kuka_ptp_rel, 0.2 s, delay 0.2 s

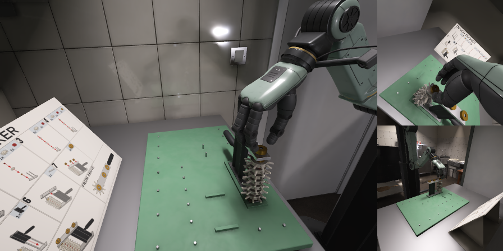R joints -18 -4 134 -1 -94 0, 475 144 204, 0 -1 -100, 96 29 -1, 33, tips 19 30 148, 30 82 150, 9 82 150, -13 49 79. Torso joints 816. Base. Camera 631 481 422, 2 -89 -46, -100 0 -4

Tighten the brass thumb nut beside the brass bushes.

PTP_REL {A1 -0.03, A2 -0.11, A3 -0.08, A4 -0.02, A5 0.20, A6 0.02}
